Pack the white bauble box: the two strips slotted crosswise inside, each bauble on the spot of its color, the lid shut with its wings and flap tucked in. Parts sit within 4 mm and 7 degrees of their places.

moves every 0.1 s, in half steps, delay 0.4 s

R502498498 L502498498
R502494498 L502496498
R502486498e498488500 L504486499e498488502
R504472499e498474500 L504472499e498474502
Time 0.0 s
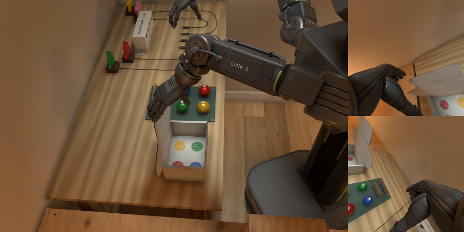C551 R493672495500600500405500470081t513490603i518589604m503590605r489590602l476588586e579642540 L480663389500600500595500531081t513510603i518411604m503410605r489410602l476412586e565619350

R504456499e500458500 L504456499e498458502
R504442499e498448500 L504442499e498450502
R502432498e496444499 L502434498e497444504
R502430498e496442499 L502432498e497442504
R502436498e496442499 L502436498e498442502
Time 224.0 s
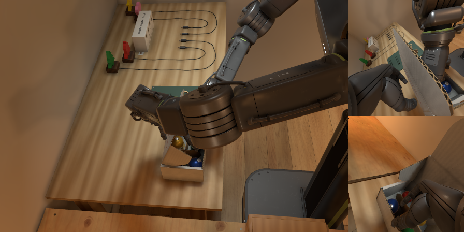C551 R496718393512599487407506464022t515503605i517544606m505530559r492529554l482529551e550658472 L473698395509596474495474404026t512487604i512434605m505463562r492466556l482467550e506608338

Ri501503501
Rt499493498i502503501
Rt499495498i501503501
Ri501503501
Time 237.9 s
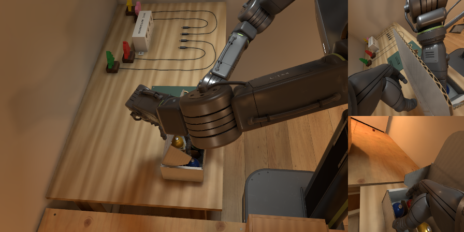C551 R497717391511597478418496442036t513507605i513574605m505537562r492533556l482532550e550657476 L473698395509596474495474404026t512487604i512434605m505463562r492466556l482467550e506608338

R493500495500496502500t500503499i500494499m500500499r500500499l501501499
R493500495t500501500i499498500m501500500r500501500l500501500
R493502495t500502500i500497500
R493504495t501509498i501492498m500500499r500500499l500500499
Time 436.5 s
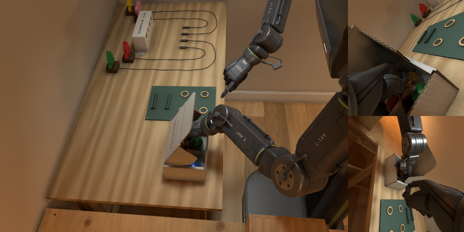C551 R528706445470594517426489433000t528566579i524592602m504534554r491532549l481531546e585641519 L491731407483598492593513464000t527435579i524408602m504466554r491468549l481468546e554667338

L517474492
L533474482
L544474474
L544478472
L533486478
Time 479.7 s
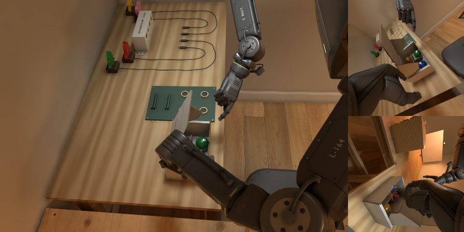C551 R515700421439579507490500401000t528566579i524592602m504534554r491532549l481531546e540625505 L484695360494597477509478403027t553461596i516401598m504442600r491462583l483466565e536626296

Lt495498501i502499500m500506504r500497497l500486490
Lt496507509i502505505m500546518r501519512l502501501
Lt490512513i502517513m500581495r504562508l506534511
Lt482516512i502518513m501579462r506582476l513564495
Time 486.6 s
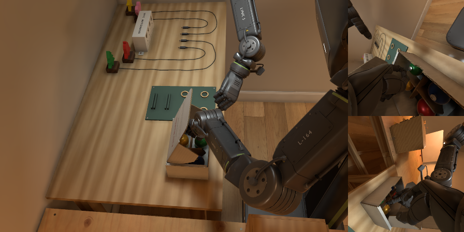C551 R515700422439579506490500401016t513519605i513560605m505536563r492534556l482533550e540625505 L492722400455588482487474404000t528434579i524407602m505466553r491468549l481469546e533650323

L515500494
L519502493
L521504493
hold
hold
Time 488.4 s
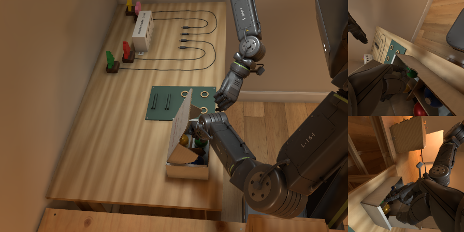C551 R515700422439579506490500401016t513519605i513560605m505536563r492534556l482533550e540625505 L495724399455588483487475404000t528434579i524407602m505466553r491468549l481469546e535651321

L488490502i500500499
Li499499500
L494496503
hold
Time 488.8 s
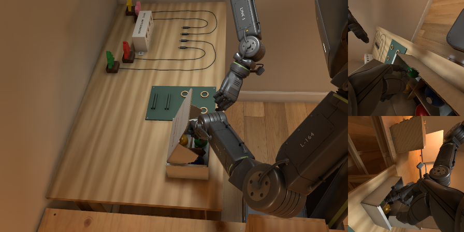C551 R515700422439579506490500401016t513519605i513560605m505536563r492534556l482533550e540625505 L494723399455588483487475404000t528434579i525408602m505466553r491468549l481469546e535650321

hold
hold
L502498500504492499500
L500498500506484497500
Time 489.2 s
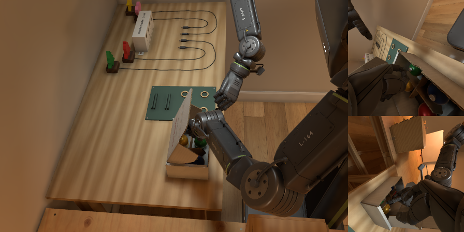C551 R515700422439579506490500401016t513519605i513560605m505536563r492534556l482533550e540625505 L493722400456588483487475404000t528434579i524407602m505466553r491468549l481469546e534650322

L500498498513472496500
L500498498515464496500
L502500498519458494500
L502498500519454494500
L502500498519454493500
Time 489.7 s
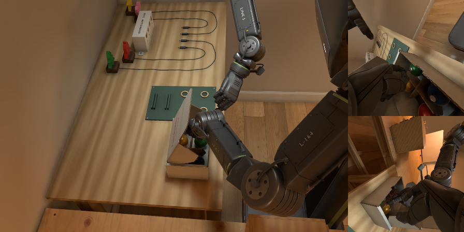C551 R515700422439579506490500401016t513519605i513560605m505536563r492534556l482533550e540625505 L492722400458589483494478403000t528434579i524407602m505466553r491468549l481469546e535651322

L502500498519454493500
L505502495519454494500
L507504495519452494500e542526504
L509506493519452494500
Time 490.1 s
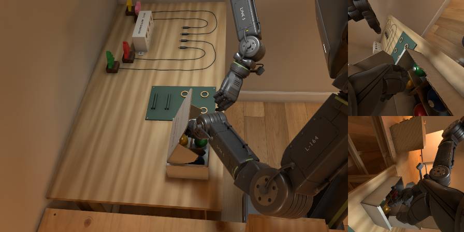C551 R515700422439579506490500401016t513519605i513560605m505536563r492534556l482533550e540625505 L493722400466592482517488402000t528434579i524407602m505466553r491468549l481469546e541655321

L507506493519452494500
L501508494519454494500
L495510495519454494500
L486512496519454493500
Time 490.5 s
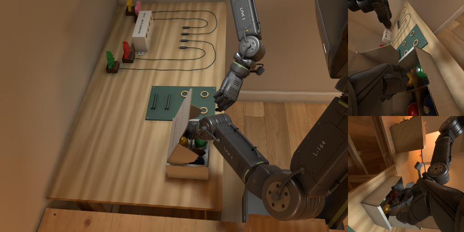C551 R515700422439579506490500401016t513519605i513560605m505536563r492534556l482533550e540625505 L493723399473595484538495408000t528434579i524407602m505466553r491468549l481469546e548659322

L480514497519454493500
L478514497517454494500
L480514497517458494500
L484516498513466496500
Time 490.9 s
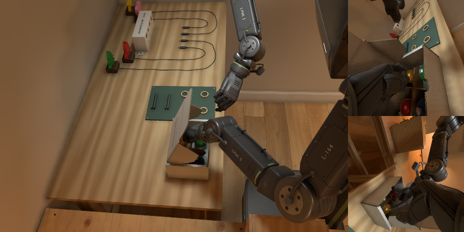C551 R515700422439579506490500401016t513519605i513560605m505536563r492534556l482533550e540625505 L493725399481598489563503423000t528434579i524407602m505466553r491468549l481469546e555663324

L488516498508476497500
L494518501
L496518501502494500500
hold
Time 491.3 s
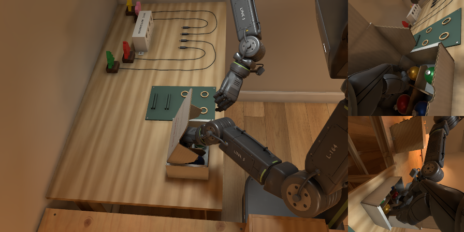C551 R515700422439579506490500401016t513519605i513560605m505536563r492534556l482533550e540625505 L490727398487599495580507440000t528434579i524407602m505466553r491468549l481469546e559667329

hold
hold
hold
L505500505
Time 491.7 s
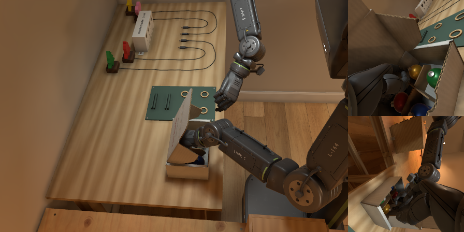C551 R515700422439579506490500401016t513519605i513560605m505536563r492534556l482533550e540625505 L489730399488599496583508445000t528434579i524407602m505466553r491468549l481469546e560668332

L509498509
L513498512
L513496512
L511496510
hold
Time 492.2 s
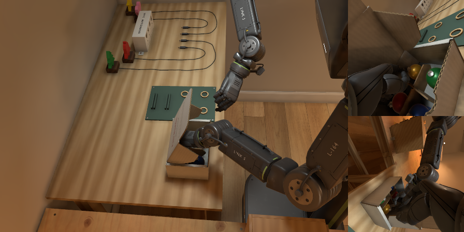C551 R515700422439579506490500401016t513519605i513560605m505536563r492534556l482533550e540625505 L489731399488599496583508445000t528434579i524407602m505466553r491468549l481469546e560668333

hold
hold
hold
L502500500
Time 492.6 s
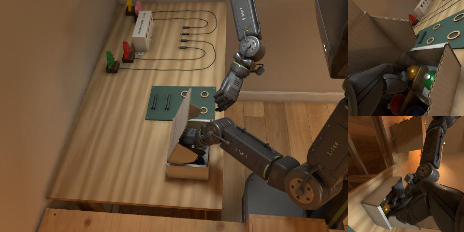C551 R515700422439579506490500401016t513519605i513560605m505536563r492534556l482533550e540625505 L490730401488599496583508445000t528434579i524407602m505466553r491468549l481469546e561669334

L504500503
hold
hold
L500496498
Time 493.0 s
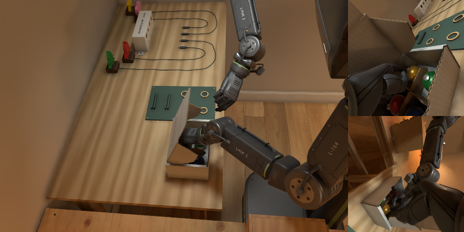C551 R515700422439579506490500401016t513519605i513560605m505536563r492534556l482533550e540625505 L490730401488599496583508445000t528434579i524407602m505466553r491468549l481469546e561669334

L499492496
L499486492500502502500
L501480492498504502500
L507478491494514501500
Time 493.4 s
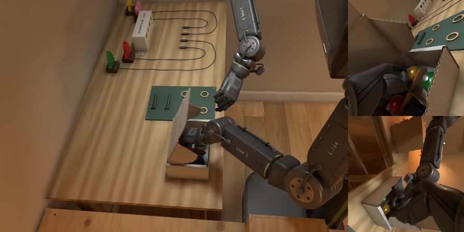C551 R515700422439579506490500401016t513519605i513560605m505536563r492534556l482533550e540625505 L491730402488599496583508445000t528434579i524407602m505466553r491468549l481469546e561669334

L512480489490524501500
L518482488486534502500
L520482487484540502500
L522484487484544502500
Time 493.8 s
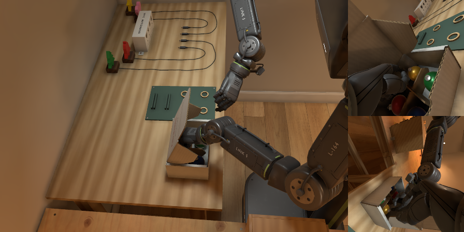C551 R515700422439579506490500401016t513519605i513560605m505536563r492534556l482533550e540625505 L490728401487599495582508444000t528434579i524407602m505466553r491468549l481469546e561668332

L522484487482544502500
L518486488482544502500
L513486490481544504500
L507488493481546504500
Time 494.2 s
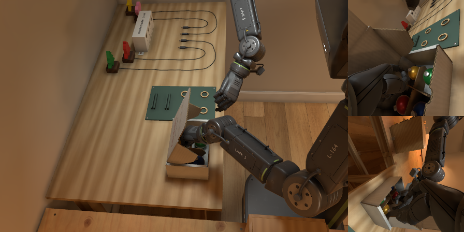C551 R515700422439579506490500401016t513519605i513560605m505536563r492534556l482533550e540625505 L493725399485598490571504430000t528434579i524407602m505466553r491468549l481469546e556665325

L505490495480546501500
L503490496480544501500
L501492496480544501500
L500492498482544502500
